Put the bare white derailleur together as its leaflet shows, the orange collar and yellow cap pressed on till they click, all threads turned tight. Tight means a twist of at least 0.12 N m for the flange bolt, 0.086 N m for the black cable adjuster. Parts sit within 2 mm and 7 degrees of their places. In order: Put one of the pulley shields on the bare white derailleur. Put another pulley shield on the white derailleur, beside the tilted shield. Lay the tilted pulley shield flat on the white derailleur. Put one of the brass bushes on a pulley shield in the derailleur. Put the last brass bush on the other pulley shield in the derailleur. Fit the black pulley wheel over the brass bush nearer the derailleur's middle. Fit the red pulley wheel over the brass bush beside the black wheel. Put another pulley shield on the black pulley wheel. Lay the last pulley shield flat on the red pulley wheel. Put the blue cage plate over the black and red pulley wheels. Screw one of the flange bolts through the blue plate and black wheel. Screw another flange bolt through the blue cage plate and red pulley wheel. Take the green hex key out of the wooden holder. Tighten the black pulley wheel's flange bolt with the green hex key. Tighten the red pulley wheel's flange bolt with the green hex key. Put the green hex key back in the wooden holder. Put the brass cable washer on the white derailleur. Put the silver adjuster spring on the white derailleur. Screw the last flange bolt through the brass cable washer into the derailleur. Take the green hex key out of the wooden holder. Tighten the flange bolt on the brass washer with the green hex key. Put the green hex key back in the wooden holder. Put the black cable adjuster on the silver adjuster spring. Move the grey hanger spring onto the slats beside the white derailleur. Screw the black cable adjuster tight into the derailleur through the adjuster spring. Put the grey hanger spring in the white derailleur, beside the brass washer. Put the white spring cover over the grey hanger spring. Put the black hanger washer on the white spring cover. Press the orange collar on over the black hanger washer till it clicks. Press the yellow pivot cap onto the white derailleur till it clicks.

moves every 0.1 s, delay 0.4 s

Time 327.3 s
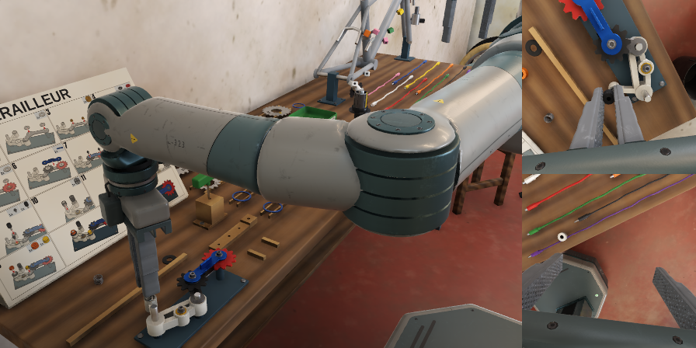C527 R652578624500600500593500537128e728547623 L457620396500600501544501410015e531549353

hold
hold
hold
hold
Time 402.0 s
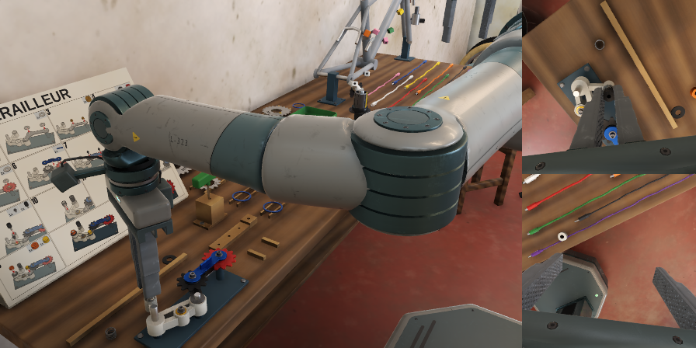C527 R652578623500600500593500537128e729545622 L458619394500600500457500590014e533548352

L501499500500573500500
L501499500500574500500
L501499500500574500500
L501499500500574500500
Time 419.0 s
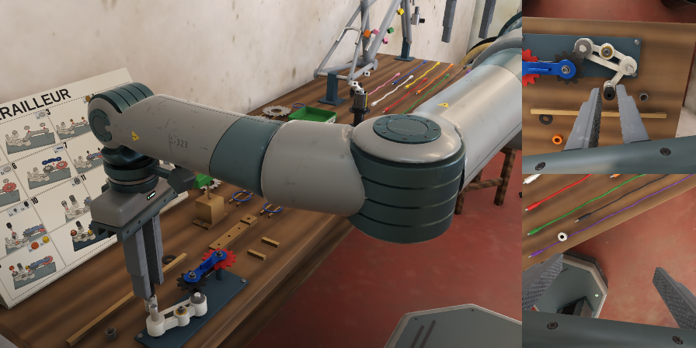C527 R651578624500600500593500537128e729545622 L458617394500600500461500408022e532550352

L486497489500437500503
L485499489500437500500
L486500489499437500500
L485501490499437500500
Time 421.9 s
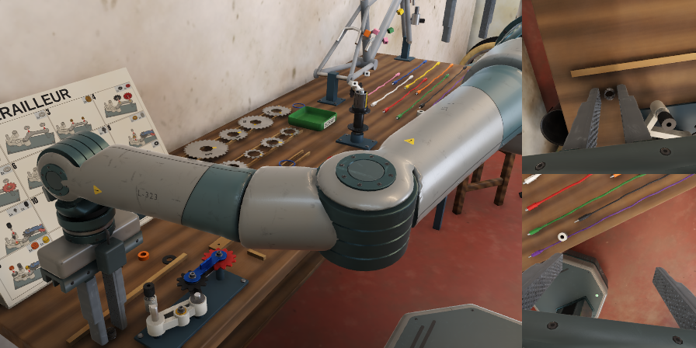C527 R651578624500600500593500537128e729546623 L445631384500600500556500583025e526563360

hold
hold
hold
hold
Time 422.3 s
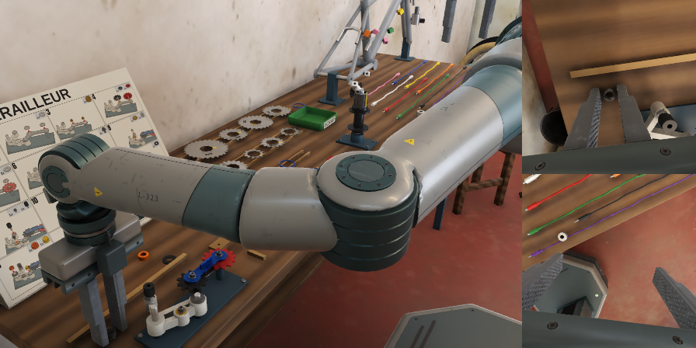C527 R651578624500600500593500537128e729546623 L445631384500600500556500583015e526563360

hold
hold
L501500499
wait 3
L501493500
L501485500
L501476500
L503470500
L506463500
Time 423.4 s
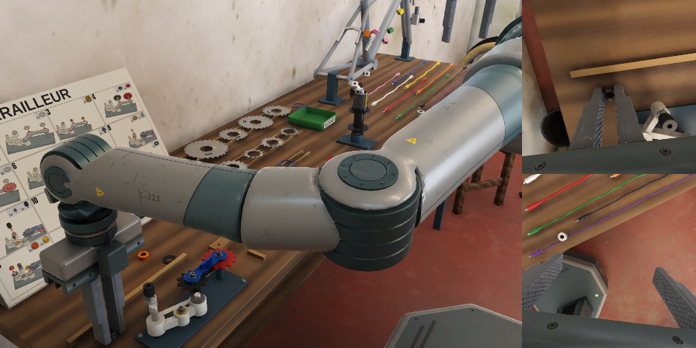C527 R652578624500600500593500537128e729546623 L445631384500600500556501583016e527563360

L513458499
L527461497
L540470496
L545485497
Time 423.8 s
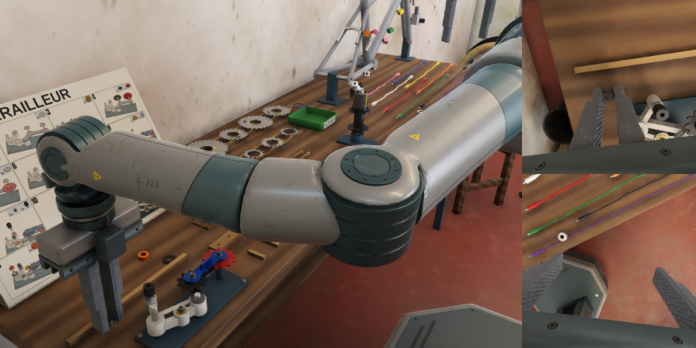C527 R651578624500600500593500537128e729546623 L445623384499600500556501583016e527560359

L541498498
L528507499
L515511499
L506509500
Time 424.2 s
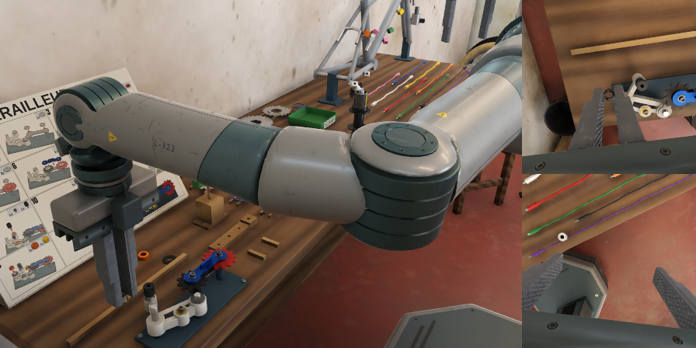C527 R651578623500600500593500537128e729546623 L455612383498600499556502583016e535547351

hold
L501501499
hold
hold
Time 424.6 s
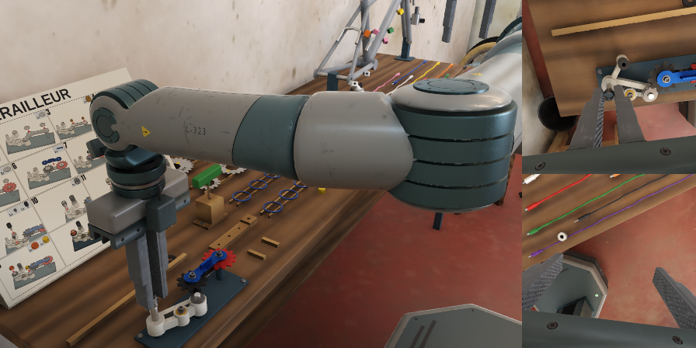C527 R652578624500600500593500537128e729546623 L462615383499600500556501583016e539539347

hold
L501500500
L500501501
L500503501
L500504501
L501505500
L501506500
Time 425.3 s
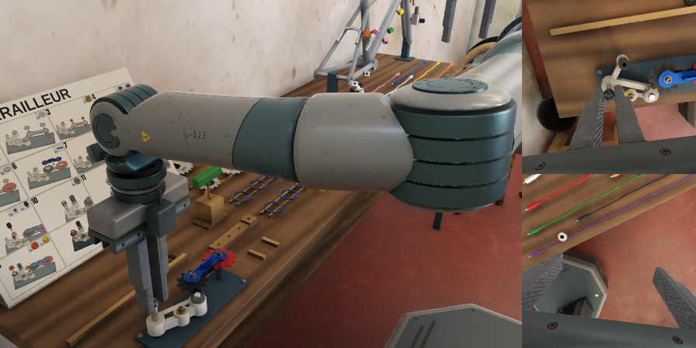C527 R651578624500600500593500537128e729546623 L462615383499600500556501583016e539539347

L501507500
L501508500
L501508499
L501508499
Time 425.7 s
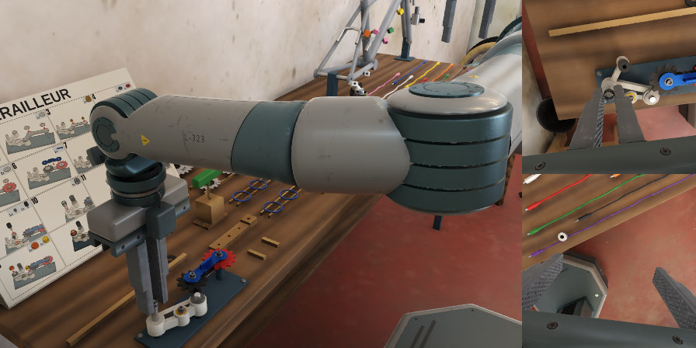C527 R651578624500600500593500537128e729546623 L462617383500600500556501583016e539540348

L501508500
L501507500
L501505500
hold
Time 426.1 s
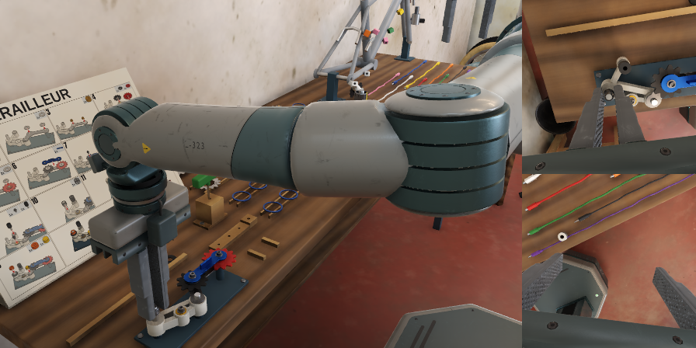C527 R651578624500600500593500537128e729546623 L462620383500600500556501583016e538540348

hold
L501500500500500500510
L501500500500500500506
hold
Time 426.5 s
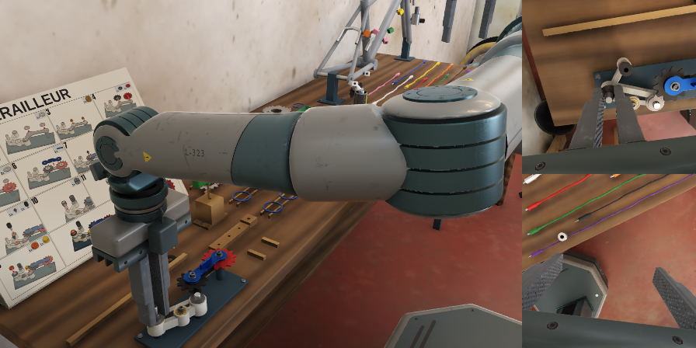C527 R651578624500600500593500537128e729546623 L462622383499600500556501583016e538541348

hold
L501498500
L501492499
L501484499
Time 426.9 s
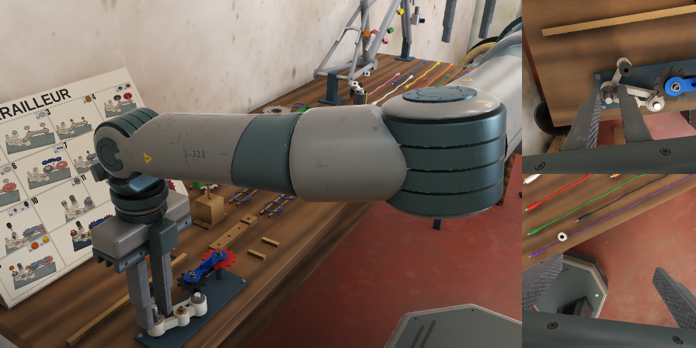C527 R651578624500600500593500537128e729546623 L462623383500600500556501583022e538541348

L501477499
L501472500
L501466500
L501461500
L501459500
